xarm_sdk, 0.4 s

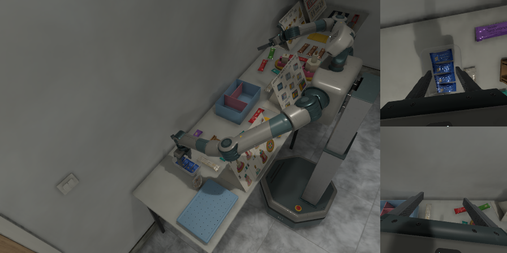R 614 -390 388, 76 -11 -64, -14 -99 0, 128. L 626 607 73, 0 0 -100, -1 -100 0, 78. Base. Camera -103 1249 1560, 46 -46 -76, -79 -61 -10
right.set_servo_cartesian([614.5, -389.8, 388.2, -179.7, -50.2, -8.4])
right.set_gripper_position(850)
left.set_servo_cartesian([626.4, 606.7, 73.4, -179.7, -0.3, -0.7])
left.set_gripper_position(517)
base.move(0.0, 0.0, 0.0)

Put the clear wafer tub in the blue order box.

right.set_servo_cartesian([614.3, -390.2, 388.2, -179.6, -50.2, -8.5])
left.set_servo_cartesian([626.9, 492.9, 125.9, -179.8, 0.0, -30.2])
left.set_gripper_position(557)
base.move(0.0, 0.1, 0.0)
